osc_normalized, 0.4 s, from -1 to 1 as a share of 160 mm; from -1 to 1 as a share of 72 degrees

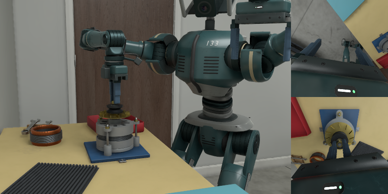R 418 -153 187, 0 1 -100, 36 93 1, 18. L 455 353 356, 0 0 -100, 0 -100 0, 110. Base. Camera 1206 612 381, -77 -61 -17, -62 78 1

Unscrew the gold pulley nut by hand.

[0.000, 0.001, 0.001, -0.003, 0.001, 0.652, 1.00, 0.000, 0.000, 0.000, 0.000, 0.000, 0.000, -1.00, 0.000, 0.000, 0.000]
